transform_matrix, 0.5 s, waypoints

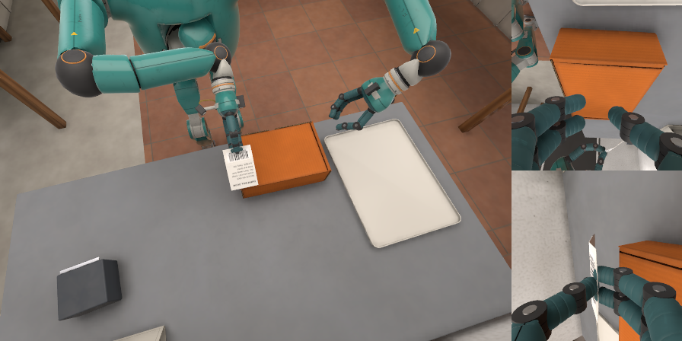R 555 51 186, 85 -4 -53, -53 2 -85, 0, tips 0 -6 144, 12 5 145, -12 5 145. L 547 350 188, -4 -64 -77, 100 -6 -1, 22, tips 0 20 146, 12 -19 147, -12 -19 147. Base. Camera 873 24 753, -39 10 -92, 27 96 -1
right matrix: -0.043 -0.525 0.850 0.555 -0.999 0.021 -0.037 0.051 0.002 -0.851 -0.526 0.186; gripper: 0.000; thumb: 0.000 -0.006 0.144; index: 0.012 0.005 0.145; middle: -0.012 0.005 0.145
left matrix: 0.037 0.998 -0.042 0.547 0.768 -0.056 -0.638 0.350 -0.639 -0.009 -0.769 0.188; gripper: 0.022; thumb: 0.000 0.020 0.146; index: 0.012 -0.019 0.147; middle: -0.012 -0.019 0.147
base: 0.000 0.000 0.000

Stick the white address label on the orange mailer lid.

right matrix: -0.066 -0.528 0.847 0.536 -0.998 0.039 -0.054 0.155 -0.004 -0.848 -0.529 0.178; thumb: 0.000 0.019 0.126; index: 0.012 -0.015 0.133; middle: -0.012 -0.016 0.134
left matrix: 0.004 0.997 -0.082 0.556 0.770 -0.055 -0.636 0.322 -0.638 -0.060 -0.767 0.177
